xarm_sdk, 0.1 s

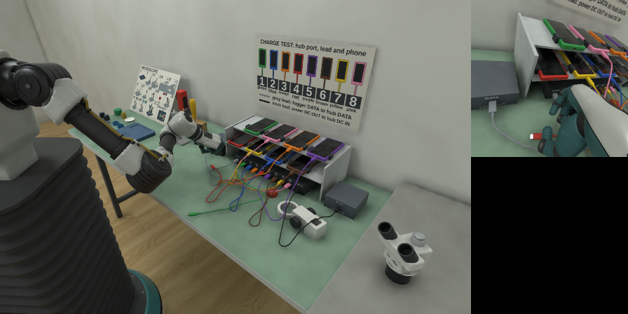R 396 -519 824, 27 5 -96, 21 -98 1, 10, tips 17 29 106, 18 65 108, 7 43 74, -10 40 66, -21 39 59. Base. Camera -634 -709 1442, 85 8 -52, 7 -100 -4
arm.set_servo_cartesian([395.8, -519.0, 824.2, 179.4, -15.9, 12.2])
arm.set_gripper_position(92)
arm.move_thumb(17.3, 28.9, 106.3)
arm.move_index(17.9, 65.0, 108.0)
arm.move_middle(6.6, 43.5, 74.4)
arm.move_ring(-9.7, 40.1, 65.7)
arm.move_little(-21.2, 39.2, 59.3)
base.move(0.0, 0.0, 0.0)

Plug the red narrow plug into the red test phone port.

arm.set_servo_cartesian([373.3, -530.2, 816.5, 179.6, -13.9, 26.6])
arm.set_gripper_position(91)
arm.move_thumb(17.3, 28.8, 106.3)
arm.move_middle(6.6, 43.5, 74.5)
arm.move_ring(-9.8, 39.9, 65.3)
arm.move_little(-20.9, 39.1, 59.4)
base.move(0.1, 0.0, 0.0)
